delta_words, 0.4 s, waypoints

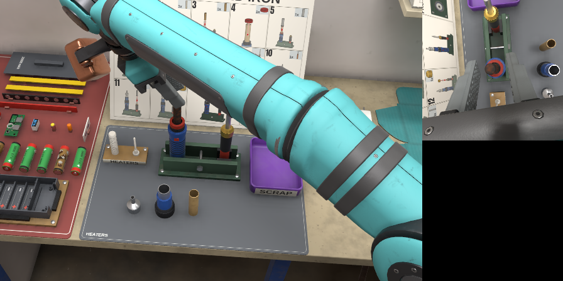R -31 597 601, 50 86 3, 7 0 -100, 32. Camera 814, 4 77 64, 100 -5 0

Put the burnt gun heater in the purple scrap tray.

R left 1 down 47 away 5 tipright 2
